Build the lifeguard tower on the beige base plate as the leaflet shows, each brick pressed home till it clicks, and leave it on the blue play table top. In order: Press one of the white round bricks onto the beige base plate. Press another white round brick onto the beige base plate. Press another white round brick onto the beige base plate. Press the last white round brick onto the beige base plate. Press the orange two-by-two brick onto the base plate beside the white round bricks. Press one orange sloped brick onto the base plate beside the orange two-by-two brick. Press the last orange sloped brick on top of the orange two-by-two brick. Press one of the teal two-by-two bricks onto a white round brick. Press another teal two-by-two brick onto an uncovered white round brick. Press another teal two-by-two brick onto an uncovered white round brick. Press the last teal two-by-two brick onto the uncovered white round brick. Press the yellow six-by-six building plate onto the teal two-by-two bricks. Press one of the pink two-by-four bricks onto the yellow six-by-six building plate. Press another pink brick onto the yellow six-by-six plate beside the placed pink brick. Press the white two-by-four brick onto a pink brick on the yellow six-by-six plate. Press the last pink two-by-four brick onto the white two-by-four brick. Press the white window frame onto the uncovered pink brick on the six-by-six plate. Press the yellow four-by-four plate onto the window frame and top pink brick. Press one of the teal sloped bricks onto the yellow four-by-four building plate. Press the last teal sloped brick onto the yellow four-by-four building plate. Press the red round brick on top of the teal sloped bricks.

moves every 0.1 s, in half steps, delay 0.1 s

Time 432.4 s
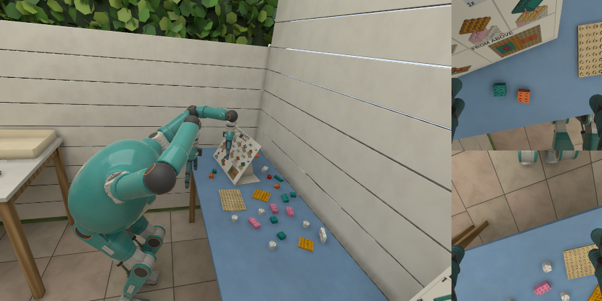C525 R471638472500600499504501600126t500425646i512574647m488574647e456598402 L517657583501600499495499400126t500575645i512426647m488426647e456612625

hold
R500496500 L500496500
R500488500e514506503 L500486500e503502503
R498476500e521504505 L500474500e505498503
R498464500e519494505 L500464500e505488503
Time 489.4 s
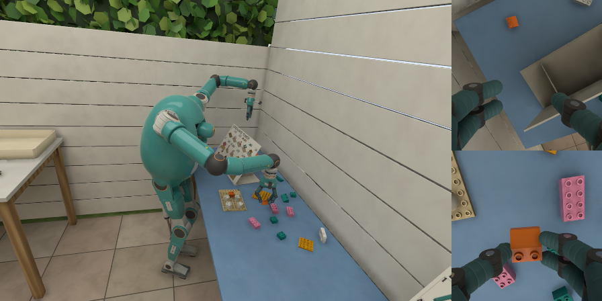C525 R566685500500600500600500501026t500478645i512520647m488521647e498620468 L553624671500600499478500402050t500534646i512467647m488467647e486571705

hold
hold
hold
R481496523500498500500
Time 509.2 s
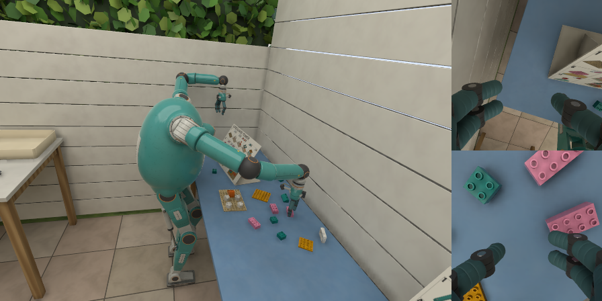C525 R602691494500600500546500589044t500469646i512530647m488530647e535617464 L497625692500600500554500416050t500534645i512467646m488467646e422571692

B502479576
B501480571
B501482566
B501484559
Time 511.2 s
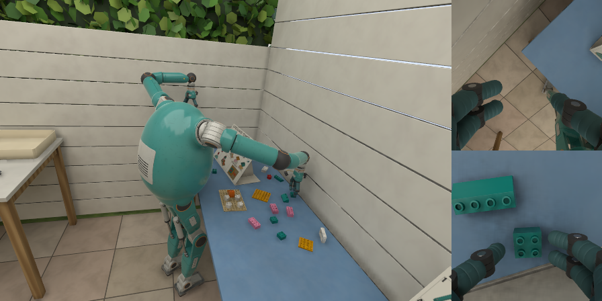C525 R621700547500600500506500600044t500469646i512530647m488530647e572621494 L443625687500600500584500446050t500534645i512467646m488467646e376571655

Rt500506500i500495500
Rt500506500i500495500m500494500
Rt500506500i500495500m500494500
Rt500506500i500494500m500494500
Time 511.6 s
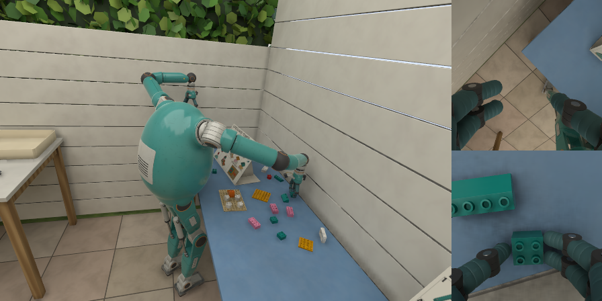C525 R621702547500600500506500600031t500476646i512524647m488524647e572623495 L443625687500600500584500446050t500534645i512467646m488467646e376571655

Rt500504499i500497499m500497499
Rt500510496i500493497m500493497
Rt500516493i500488495m500488495
Rt500518492i500487495m500486495
R500494500t500517493i500487496
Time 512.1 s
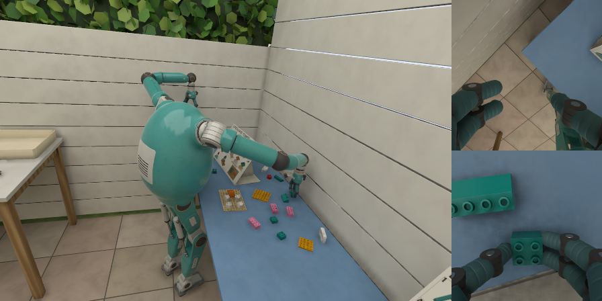C525 R621702547500600500506500600026t500478645i512522646m488522646e572623495 L443625687500600500584500446050t500534645i512467646m488467646e376571655

R498470501500498500500
R492442503500496500500
R465430512500488500500
R434436524500480500500
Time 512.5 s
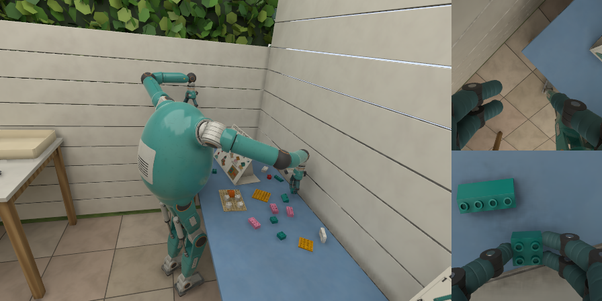C525 R619694547500600500503500600026t500479645i512522646m488522646e573620492 L443625687500600500584500446050t500534645i512467646m488467646e376571655

R415446529500476500500
R409454530501476502500e503474479
R412462531499476503500
R419470531499478503500
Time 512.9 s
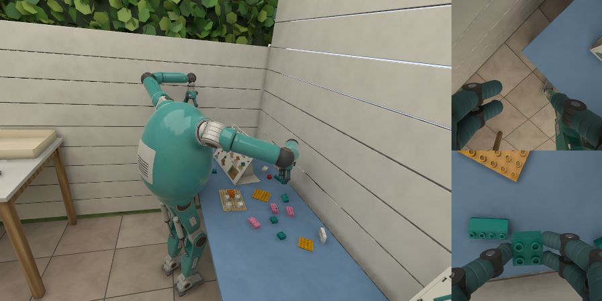C525 R601683554501600500486500599026t500479645i512522646m488522646e573613485 L443625687500600500584500446050t500534645i512467646m488467646e376571655

R432478525498484501500
R448484519500488500500
R471492510501492502500
hold
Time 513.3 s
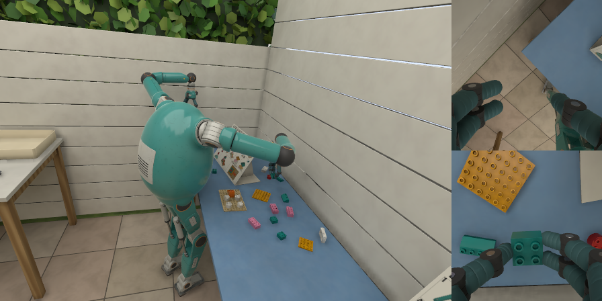C525 R588678559501600500474500597026t500479645i512522646m488522646e573612486 L443625687500600500584500446050t500534645i512467646m488467646e376571655

hold
R500500500
B500500499
B497499492
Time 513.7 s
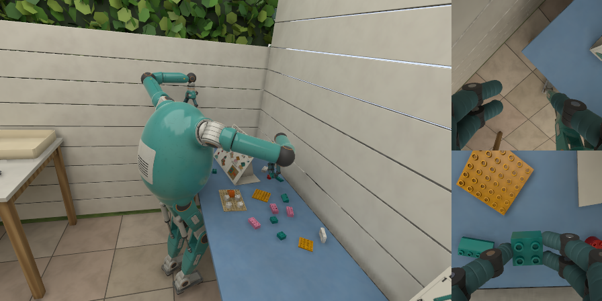C525 R588678559500600500474500596026t500479645i512522646m488522646e573612486 L443625687500600500584500446050t500534645i512467646m488467646e376571655

B492498478
B487497462
B482495449
B478494439
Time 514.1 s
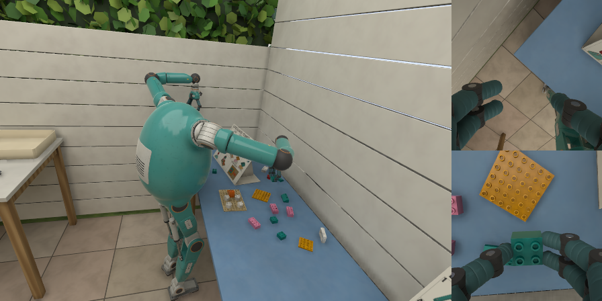C525 R586678545500600500482500598026t500479645i512522646m488522646e568612476 L453625684500600500579500439050t500534645i512467646m488467646e381571657

B475494431
B474494429
B474494429
B476495434
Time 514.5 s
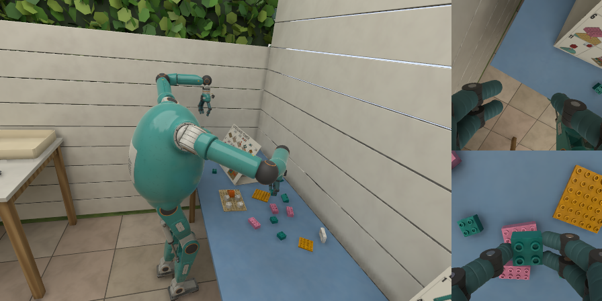C525 R577678509500600501502499600026t500479645i512522646m488522646e546612446 L474625673500600500565500424050t500534645i512467646m488467646e398571661

B480495443
B484496455
B489497469
B495499484
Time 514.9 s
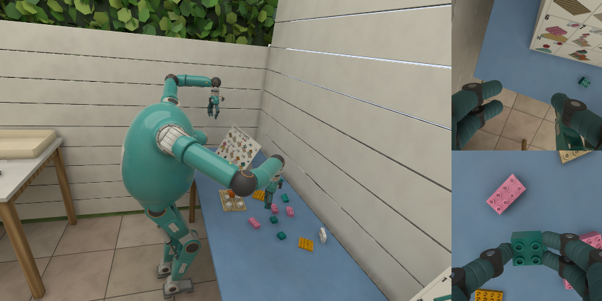C525 R565678483500600501518499598026t500479645i512522646m488522646e522612424 L489625661500600500553500415050t500534645i512467646m488467646e414571661

hold
hold
hold
hold
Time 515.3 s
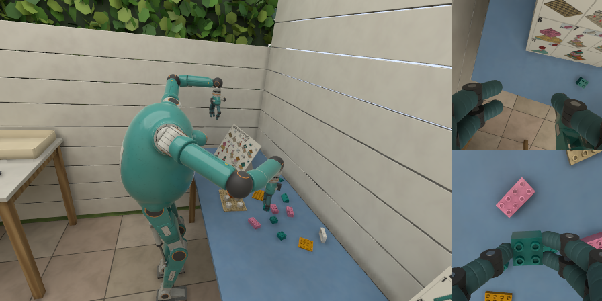C525 R564678481500600500519500598026t500479645i512522646m488522646e519612422 L491625660500600500551500414050t500534645i512467646m488467646e416571661

hold
hold
hold
R480494528500492500500
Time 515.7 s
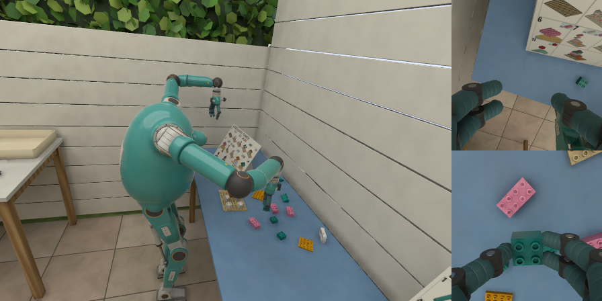C525 R564678481500600500519500598026t500479645i512522646m488522646e519612422 L491625660500600500551500414050t500534645i512467646m488467646e416571661

R457488556500484500500
R436490577500478500500
R425496584500476500500
R419506587500474500500
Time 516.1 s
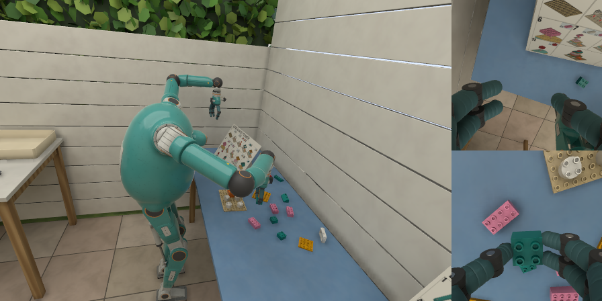C525 R554676493500600500507500600026t500479645i512522646m488522646e521613425 L491625660500600500551500414050t500534645i512467646m488467646e416571661

R421518584499474502500
R434536573499476502500
R457548556500478500500
R478556531500486500500
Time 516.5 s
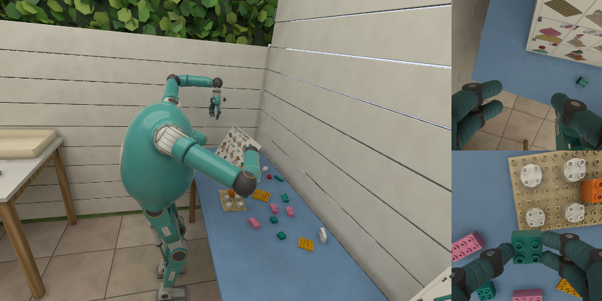C525 R539682510500600500489500599026t500479645i512522646m488522646e525619435 L491625660500600500551500414050t500534645i512467646m488467646e416571661

R492552509
R498534499
hold
hold
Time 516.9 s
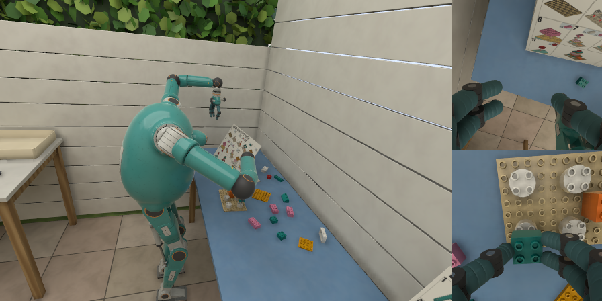C525 R537690512500600499484501599026t500479645i512522646m488522646e525625439 L491625660500600500551500414050t500534645i512467646m488467646e416571661

hold
R497510498504496497500t500521492i500483495m500482494
R493520496506494494500t500522491i500482494m500481493
R494518494
R498510499
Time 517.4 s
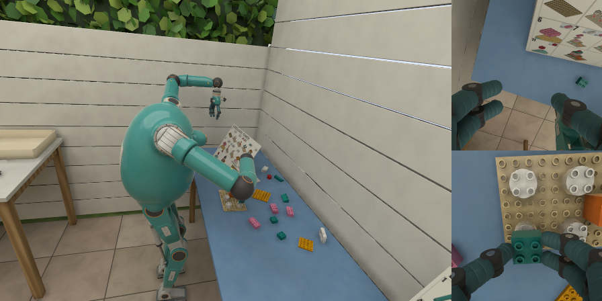C525 R536693512502600502482499598025t500479645i512522646m488521646e523626437 L491625660500600500551500414050t500534645i512467646m488467646e416571661

R500508500
R500510500
R498512499
R498514499
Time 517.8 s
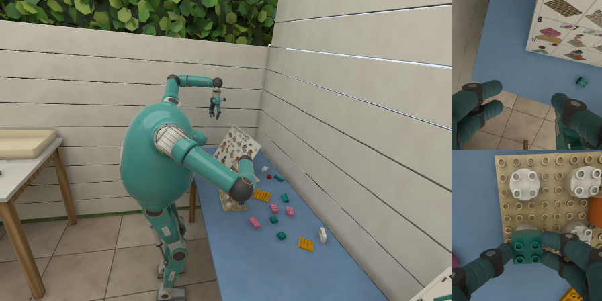C525 R536695511503600502482498598025t500479645i512522646m488521646e523627437 L491625660500600500551500414050t500534645i512467646m488467646e416571661

R499520497
R497522496
R497518496
hold
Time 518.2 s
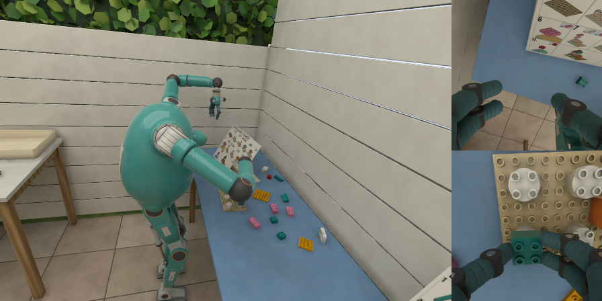C525 R536696511503600503482498598025t500479645i512522646m488521646e522628437 L491625660500600500551500414050t500534645i512467646m488467646e416571661

hold
R498508499500500500500
R500500500t500517493i500487496m500486496
Rt500506498i500495499m500495499
Rt500499500i500501500m500501500
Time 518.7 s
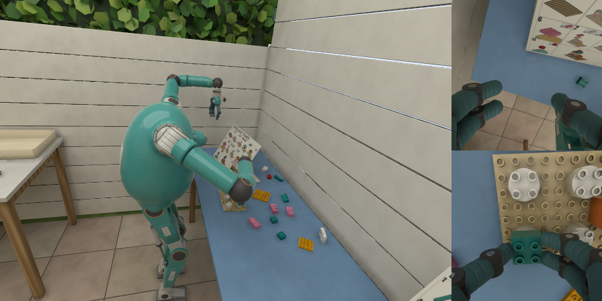C525 R536696511503600503482498598026t500479645i512522646m488521646e523628437 L491625660500600500551500414050t500534645i512467646m488467646e417572661

Rt500498500i500502500m500502500
Rt500497500i500503500m500503500
Rt500496500i500504500m500504500
Rt500493500i500506500m500506500
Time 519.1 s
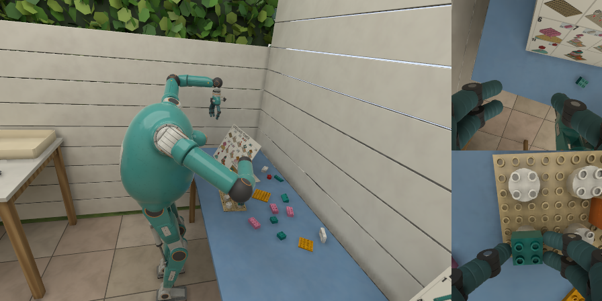C525 R536696511503600503482498598032t500475645i512525646m488524646e522628437 L491625660500600500551500414050t500534645i512467646m488467646e416571661

hold
hold
Rm500502500
R500494500
R500468500
